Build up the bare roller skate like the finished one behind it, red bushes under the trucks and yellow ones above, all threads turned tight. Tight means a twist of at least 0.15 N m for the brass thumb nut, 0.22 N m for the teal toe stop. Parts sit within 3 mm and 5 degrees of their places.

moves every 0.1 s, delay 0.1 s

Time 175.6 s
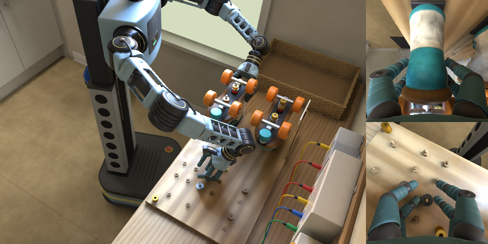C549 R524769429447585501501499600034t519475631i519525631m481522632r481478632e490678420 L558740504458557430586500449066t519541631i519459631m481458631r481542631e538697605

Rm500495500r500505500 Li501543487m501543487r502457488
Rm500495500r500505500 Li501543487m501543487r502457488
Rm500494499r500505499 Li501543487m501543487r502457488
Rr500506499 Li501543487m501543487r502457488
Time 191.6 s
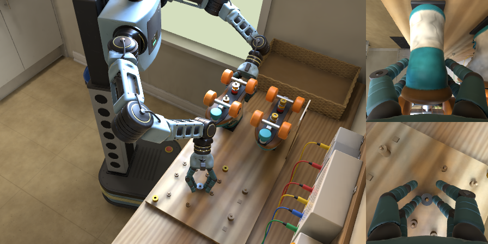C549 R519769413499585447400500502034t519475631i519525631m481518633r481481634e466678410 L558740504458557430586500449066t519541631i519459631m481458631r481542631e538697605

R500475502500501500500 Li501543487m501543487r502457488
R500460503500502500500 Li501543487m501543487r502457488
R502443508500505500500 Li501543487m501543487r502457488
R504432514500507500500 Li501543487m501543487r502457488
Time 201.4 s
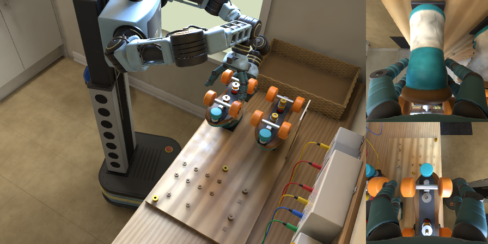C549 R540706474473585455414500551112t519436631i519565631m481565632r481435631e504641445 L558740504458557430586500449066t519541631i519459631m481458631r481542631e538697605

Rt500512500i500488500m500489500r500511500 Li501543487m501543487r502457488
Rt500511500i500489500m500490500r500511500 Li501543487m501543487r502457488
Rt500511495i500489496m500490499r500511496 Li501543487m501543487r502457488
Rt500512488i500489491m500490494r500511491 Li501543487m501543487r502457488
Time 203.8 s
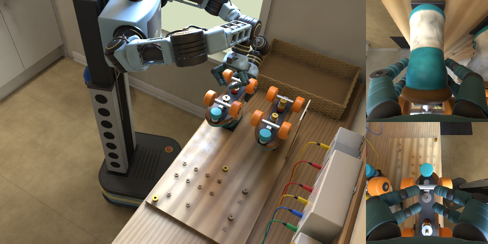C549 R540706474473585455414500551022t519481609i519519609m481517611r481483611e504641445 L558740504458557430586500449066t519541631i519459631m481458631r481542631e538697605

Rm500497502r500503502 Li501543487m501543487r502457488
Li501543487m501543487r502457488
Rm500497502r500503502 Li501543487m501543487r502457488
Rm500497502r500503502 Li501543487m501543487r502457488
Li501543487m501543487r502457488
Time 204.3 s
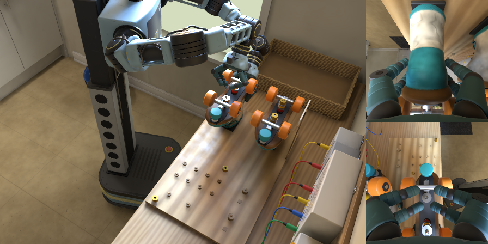C549 R540706474473585455414500551022t519481609i519519609m481514613r481486613e504641445 L558740504458557430586500449066t519541631i519459631m481458631r481542631e538697605

Rm500497501r500503501 Li501543487m501543487r502457488
Rm500497501r500503501 Li501543487m501543487r502457488
Rm500497501r500503501 Li501543487m501543487r502457488
Rm500497501r500503501 Li501543487m501543487r502457488
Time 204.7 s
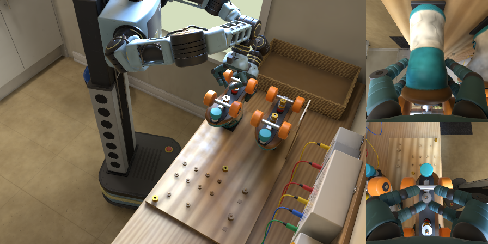C549 R540706474473585455414500551022t519481609i519519609m481510615r481490615e504641445 L558740504458557430586500449066t519541631i519459631m481458631r481542631e538697605

Rm500497501r500503501 Li501543487m501543487r502457488
R498498499m500497501r500503501 Li501543487m501543487r502457488
R494493494501500499500m500498501r500503501 Li501543487m501543487r502457488
R487488485503500498500m500499502r500502502 Li501543487m501543487r502457488
R474493469506500496500r500501502 Li501543487m501543487r502458488
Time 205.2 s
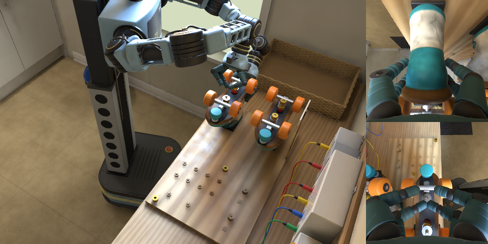C549 R540705473473585455414500551022t519481609i519519609m481507617r481493617e503641444 L558740504458557430586500449066t519541631i519459631m481458631r481542631e538697605

R462503453510501494500m500500502r500500502 Li501543487m501543487r502457488
R454517443513501493500m500501502r500499502 Li501543487m501543487r502457488
R451526440515499492500m500501502r500498502e420534433 Li501543487m501543487r502457488
R452531443516492492500m500501502r500498502 Li501543487m501543487r502457488
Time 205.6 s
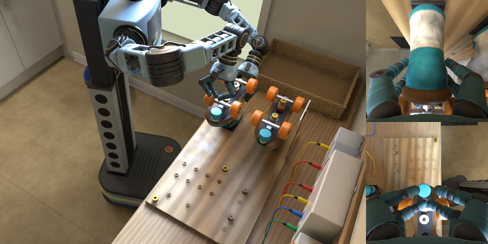C549 R530706460479591464414500551022t519481609i519519609m481508619r481493620e488642427 L558740504458557430586500449066t519541631i519459631m481458631r481542631e538697605

R455533448516483493500m500501502r500498502 Li501543487m501543487r502458488
R459532455515469495500m500502502r500498502 Li501543487m501543487r502458488
R463531459513458496500m500502502r500498502 Li501543487m501543487r502457488
R466530463511450498500m500502502r500498502e421567504 Li501543487m501543487r502457488
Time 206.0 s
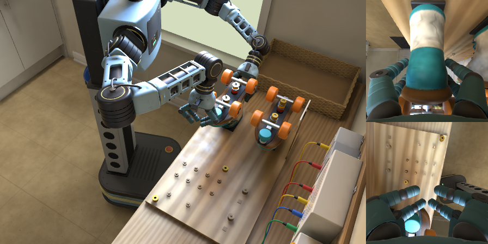C549 R514718441494598482405499530022t519481609i519519609m481510622r481490622e457662410 L558740504458557430586500449066t519541631i519459631m481458631r481542631e538697605

R468529464508446500500m500502502r500498502e427550514 Li501543487m501543487r502457488
R469528465505444501500m500502502r500498502e437533520 Li501543487m501543487r502457488
R471527467502443501500m500502502r500498502e447526523 Li501543487m501543487r502458488
R473526469500443501500m500502502r500498502e454519523 Li501543487m501543487r502458488
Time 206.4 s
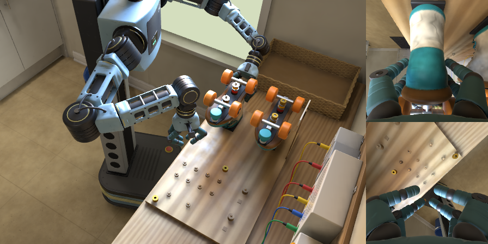C549 R504728429503600492405501469022t519481609i519519609m481512624r481488624e431682413 L558740504458557430586500449066t519541631i519459631m481458631r481542631e538697605

R474527470499443500500m500502502r500498502e460515524 Li501543487m501543487r502457488
R474528471499443500500m500502502r500498502e465509523 Li501543487m501543487r502457488
R474529471499443500500m500502502r500498502e469507522 Li501543487m501543487r502457488
R474532471499443500500m500502502r500498502e475502519 Li501543487m501543487r502457488
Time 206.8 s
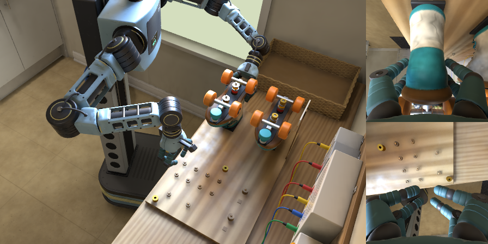C549 R495737418507600496445501417022t519481609i519519609m481515627r481485627e416688421 L558740504458557430586500449066t519541631i519459631m481458631r481542631e538697605

R474534470499444500500m500503502r500498502e481499515 Li501543487m501543487r502458488
R476537472499448500500m500503502r500497502e487497510 Li501543487m501543487r502458488
R478538475499454500500m500503502r500497502e492495505 Li501543487m501543487r502457488
R483534482499465500500m500503502r500497502e498497501 Li501543487m501543487r502457488
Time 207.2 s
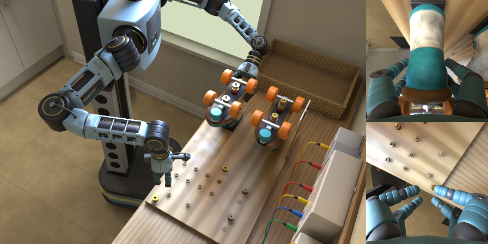C549 R487749409509600501505501400022t519481609i519519609m481518629r481482629e408688427 L558740504458557430586500449066t519541631i519459631m481458631r481542631e538697605

R489527489499476500500m500503502r500497502e500498499 Li501543487m501543487r502458488
R494516495500487500500 Li501543487m501543487r502458488
R497508499500494500500 Li501543487m501543487r502458488
Li501543487m501543487r502457488
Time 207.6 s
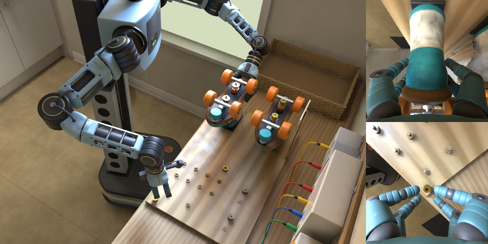C549 R483758404508600503532501405022t519481609i519519609m481521631r481479631e408687427 L558740504458557430586500449066t519541631i519459631m481458631r481542631e538697605

Li501543487m501543487r502457488
Li501543487m501543487r502458488
Li501543487m501543487r502458488
R500499501 Li501543487m501543487r502458488
Li501543487m501543487r502457488
Li501543487m501543487r502457488
Li501543487m501543487r502458488
Li501543487m501543487r502458488
Li501543487m501543487r502458488
R499499501 Li501543487m501543487r502457488
Li501543487m501543487r502457488
R499498502 Li501543487m501543487r502458488
Li501543487m501543487r502458488
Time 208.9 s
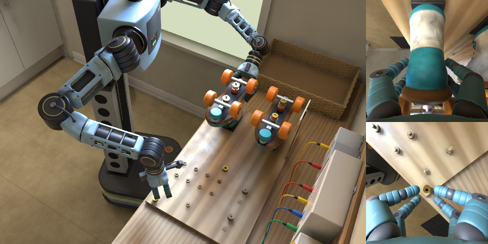C549 R483758404508600503533501405022t519481609i519519609m481521631r481479631e408687427 L558740504458557430586500449066t519541631i519459631m481458631r481542631e538697605

Li501543487m501543487r502458488
R500499501 Li501543487m501543487r502457488
Li501543487m501543487r502457488
Li501543487m501543487r502458488
Li501543487m501543487r502458488
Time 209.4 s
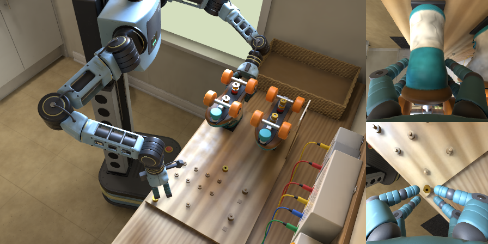C549 R484758405508600503533501405022t519481609i519519609m481521631r481479631e408687427 L558740504458557430586500449066t519541631i519459631m481458631r481542631e538697605

R499505501 Li501543487m501543487r502458488
R499516502499500500500 Li501543487m501543487r502458488
R499526502e505501496 Li501543487m501543487r502457488
R499529502e507502495 Li501543487m501543487r502457488
R500525501e507502495 Li501543487m501543487r502458488
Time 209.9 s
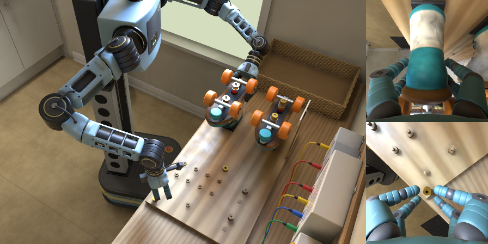C549 R484761405508600503532500405022t519481609i519519609m481521631r481479631e409687426 L558740504458557430586500449066t519541631i519459631m481458631r481542631e538697605

R499519501e507498494 Li501543487m501543487r502458488
R499512501 Li501543487m501543487r502458488
R499506501 Li501543487m501543487r502458488
Li501543487m501543487r502458488
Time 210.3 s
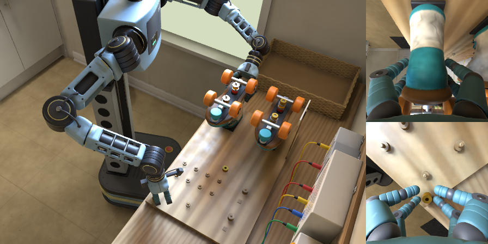C549 R484770405508600503533500405022t519481609i519519609m481521631r481479631e411687424 L558740504458557430586500449066t519541631i519459631m481458631r481542631e538697605

Li501543487m501543487r502458488
Li501543487m501543487r502458488
Li501543487m501543487r502458488
Rm500495500r500505500 Li501543487m501543487r502458488
Rm500496501r500504501 Li501543487m501543487r502458488
Li501543487m501543487r502458488
Rm500496501r500504501 Li501543487m501543487r502458488
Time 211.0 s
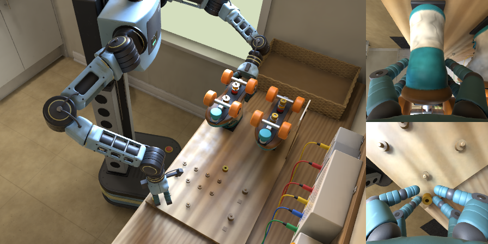C549 R484771405508600503533500405022t519481609i519519609m481519631r481481631e411687424 L558740504458557430586500449066t519541631i519459631m481458631r481542631e538697605

Rm500495500r500505500 Li501543487m501543487r502458488
Rm500495500r500505500 Li501543487m501543487r502458488
Rm500494499r500506499 Li501543487m501543487r502458488
Rr500506499 Li501543487m501543487r502458488
Li501543487m501543487r502458488
Li501543487m501543487r502458488
Li501543487m501543487r502458488
Li501543487m501543487r502458488
Li501543487m501543487r502458488
Li501543487m501543487r502458488
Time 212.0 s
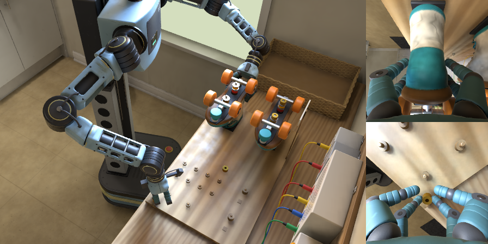C549 R484771405508600503532500405022t519481609i519519609m481517633r481484633e411687424 L558740504458557430586500449066t519541631i519459631m481458631r481542631e538697605

Li501543487m501543487r502458488
R499497501 Li501543487m501543487r502458488
R499493501 Li501543487m501543487r502458488
R500480502500498500500 Li501543487m501543487r502458488
R503464505500495500500e492497505 Li501543487m501543487r502458488
R508448513500491500500e494496504 Li501543487m501543487r502458488
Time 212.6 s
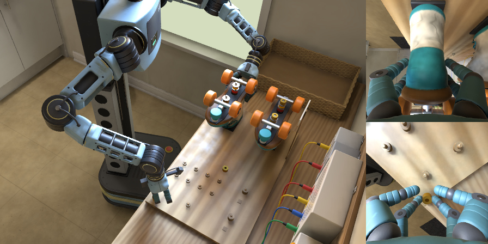C549 R484767405508600503533500406022t519481609i519519609m481517633r481484633e411686424 L558740504458557430586500449066t519541631i519459631m481458631r481542631e538697605

R516439524500486500500e500495499 Li501543487m501543487r502458488
R524437535500481500500e508495492 Li501543487m501543487r502458488
R530439543500476500500e518495485 Li501543487m501543487r502458488
R533444548500473500500e528493479 Li501543487m501543487r502458488
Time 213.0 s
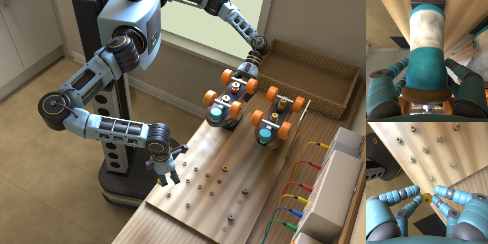C549 R489748413508600504549499413022t519481609i519519609m481517633r481484633e409685425 L558740504458557430586500449066t519541631i519459631m481458631r481542631e538697605

R534448550500471500500e538490475 Li501543487m501543487r502458488
R535452552500470500500e546489473 Li501543487m501543487r502458488
R536454554501469500500 Li501543487m501543487r502458488
R537456555501468500500 Li501543487m501543487r502458488
